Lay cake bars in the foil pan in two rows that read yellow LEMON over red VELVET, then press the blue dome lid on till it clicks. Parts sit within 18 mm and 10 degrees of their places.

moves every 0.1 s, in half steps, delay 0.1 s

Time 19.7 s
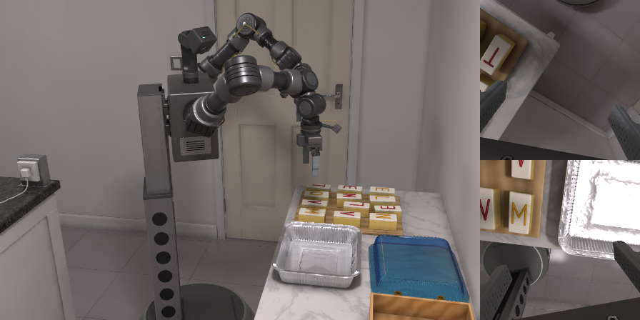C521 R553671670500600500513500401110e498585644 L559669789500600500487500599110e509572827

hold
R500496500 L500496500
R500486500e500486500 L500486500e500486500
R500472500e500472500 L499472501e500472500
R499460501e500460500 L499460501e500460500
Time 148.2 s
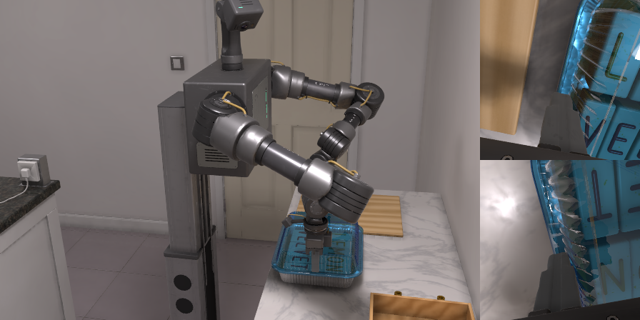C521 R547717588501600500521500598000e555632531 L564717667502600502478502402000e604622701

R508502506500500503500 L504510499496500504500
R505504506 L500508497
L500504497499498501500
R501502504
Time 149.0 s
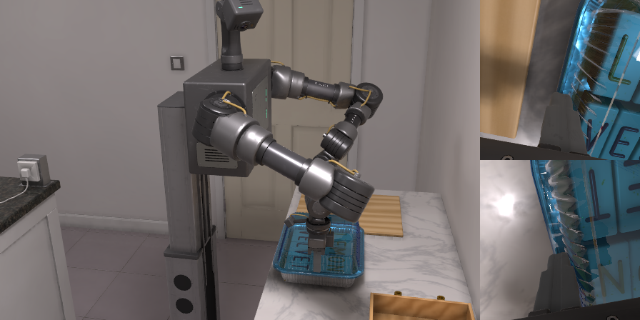C521 R548718589500600499521501598000e556632532 L565718667500600501479501402000e604623705

R499506496e504486499 L503508503
R502508496e504488499 L500508503
R499506499e504492502 L500506503
R500506500e507488505 L500506503
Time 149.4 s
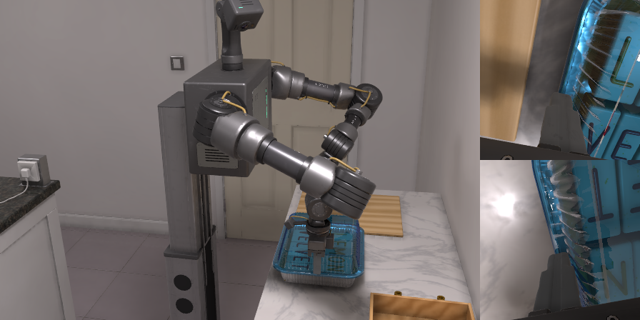C521 R548719588500600500521500598000e556631532 L565719668500600500479500402000e604624707

R500506500e507490505 L500508503
R500506500e505492506 L501508501
R500506500e504496504 L500508503
hold
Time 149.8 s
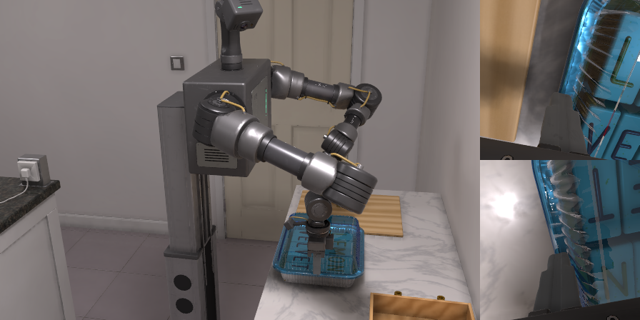C521 R548720588500600500521500598000e558628533 L565720668500600500479500402000e603624707

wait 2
R500500500 L500502503
R501494501 L500498500
R501492504 L499496499
R501492507 L499494496
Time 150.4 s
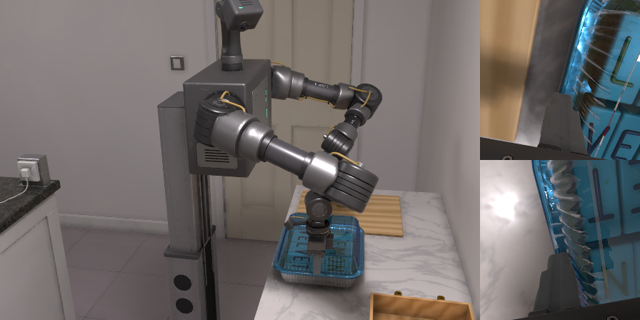C521 R548719588500600500521500598000e558627533 L565720668500600500479500402000e604624707

L499494496
R500494506 L499494496
L497494494
R501494504e506486503 L499494496
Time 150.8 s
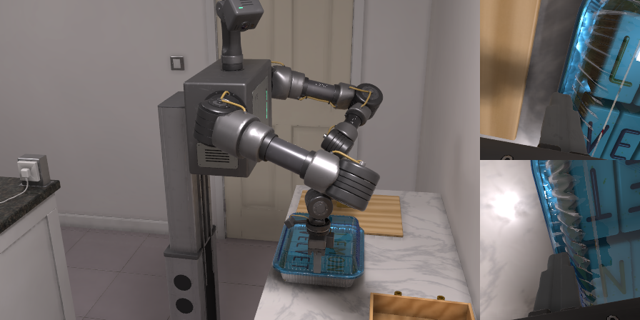C521 R548719589500600499521501598000e559626534 L565719667500600501479501402000e604624706

Re507484505 L499494496
R501496504
hold
L499498496
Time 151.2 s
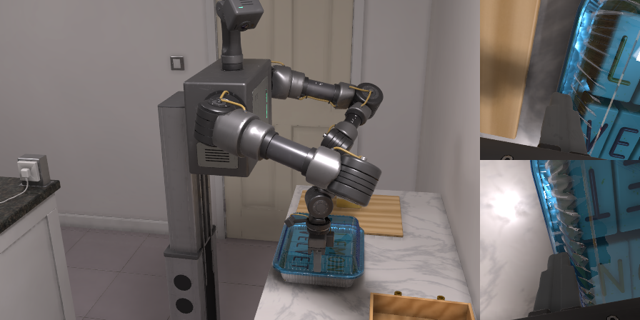C521 R548718589500600499521501598000e560624535 L565718667500600501479501402000e604623705

R500496503 L500496497
R499490499 L500490500
R497480494 L501480504
R496468490 L502468511
R498454489500500500540 L501454513500500500540
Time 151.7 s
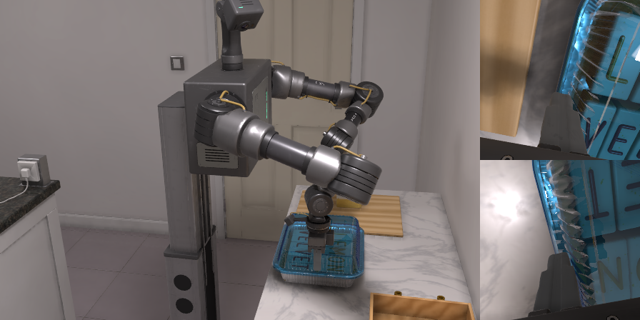C521 R548716588500600500521500598000e560623534 L565716667500600500479501402000e604622706

R496444484500500500540e510430493 L502442517500500500540
R497438479500500500540e507416490 L503438521500500500540
R495434477500500500540 L505436523500500500540
R494434476499500501540 L505434523500500500540
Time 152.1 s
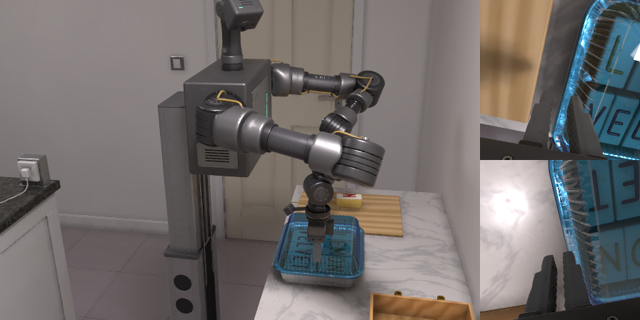C521 R547705585500600500521500598016e562610532 L566705671500600500479500402025e606612709

R494442479499500501540 L503442521500500500540e502430517
R495452483500500500540 L501454516501502501540e499406493
R498466489500500500540 L495468510501504501540e492366447
R498478491500500500536 L500478508501500501528e476348416
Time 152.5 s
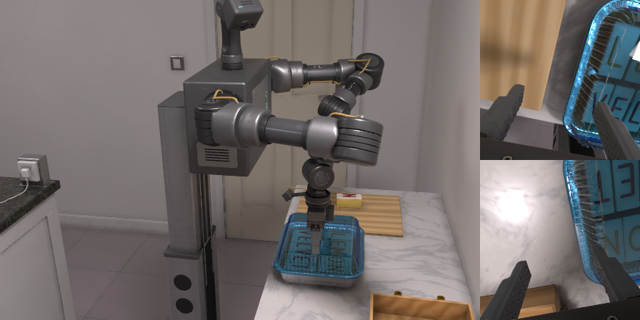C521 R546692581500600500521500598074e559598528 L566693675500600500479500402082e606596711

L508484506501498499500e476390435
Le488456475
R501500501
hold
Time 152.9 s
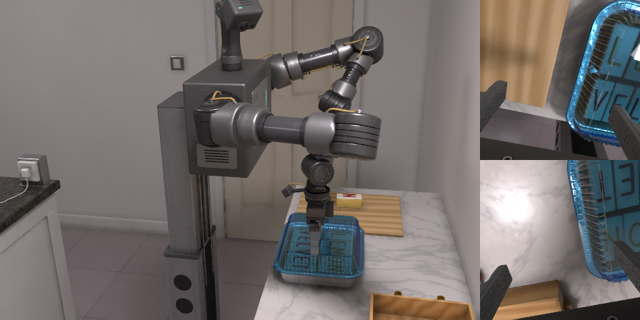C521 R546690579501600500521500598110e558595527 L567690676501600501479501402110e602575699

hold
hold
hold
R499500496 L499500496
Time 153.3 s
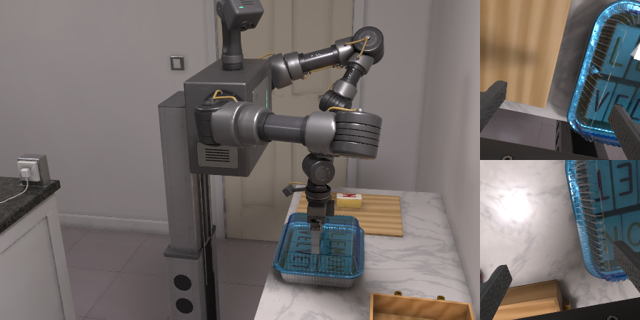C521 R546690580500600500521500598110e558595526 L567690677500600500479501402110e603575699

L501500499
hold
hold
hold
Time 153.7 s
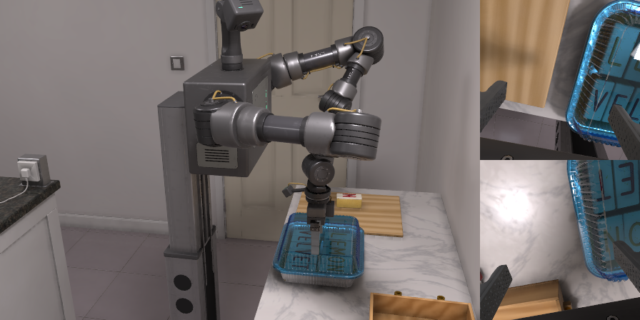C521 R546690579500600500521500598110e558595526 L567690676501600501479501402110e603575699

hold
hold
hold
hold
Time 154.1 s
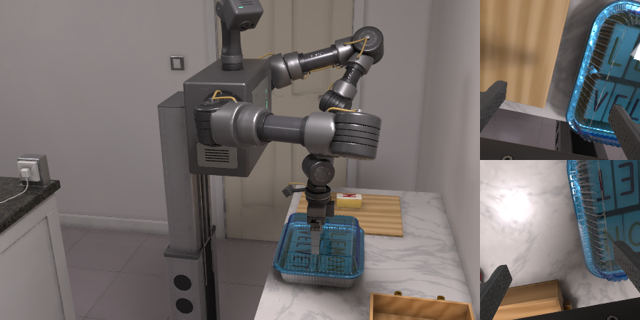C521 R546690579500600500521500598110e558595526 L567690676501600501479501402110e603575699

hold
hold
hold
hold
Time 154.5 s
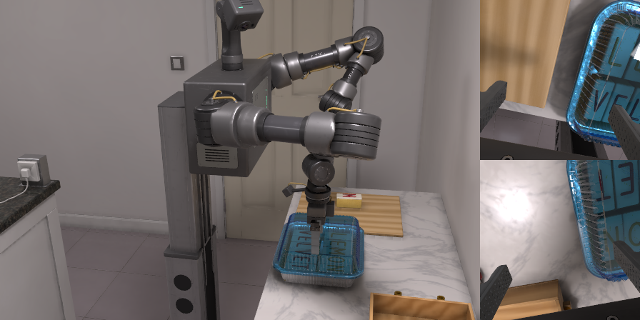C521 R546690579500600500521500598110e558595526 L567690676501600501479501402110e603575699

hold
hold
hold
hold
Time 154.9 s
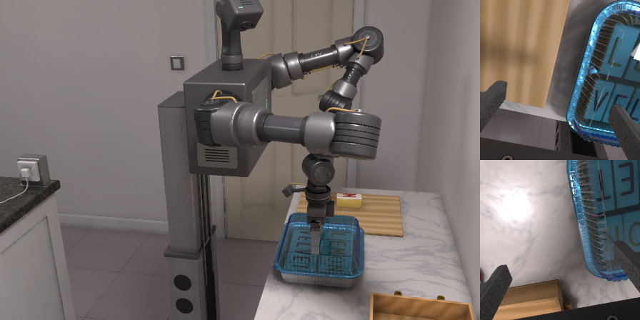C521 R546690579500600500521500598110e558595526 L567690676501600501479501402110e603575699

done
